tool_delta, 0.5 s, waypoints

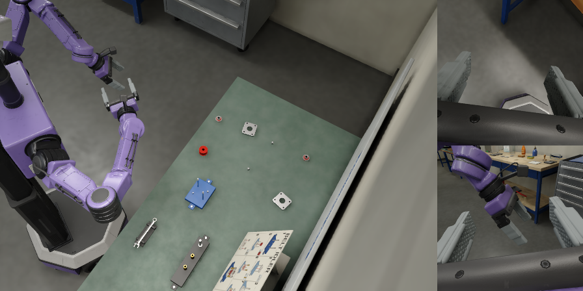R -331 1423 1047, -35 7 93, 92 -13 36, 94. L -358 1573 1207, 57 82 7, 12 0 -99, 94. Base. Camera 1775, 3 87 49, 100 -4 0

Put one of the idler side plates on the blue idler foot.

R499501497500500500500 L501502501500500500500 B582490363
